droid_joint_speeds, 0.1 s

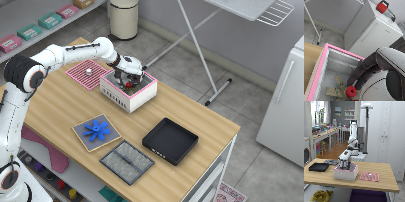R joints -15 28 89 -43 41 44, 758 140 68, 0 1 -100, 96 -28 0, 31, tips 22 40 176, 34 92 178, 8 92 178, -14 57 94, -30 55 84. Torso joints 450. Base. Camera -117 -863 1318, 50 49 -71, 73 -68 6

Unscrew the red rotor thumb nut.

[-0.24, 0.34, -0.53, -0.69, 1.29, 1.04, 0.78, 0.000, 0.000, 0.000, 0.000, 0.000, 0.000, 0.000, 0.000, 0.000, 0.000, 0.000, 0.000, 0.000, 0.000, 0.000, 0.000, 0.000, 0.000, 0.00]
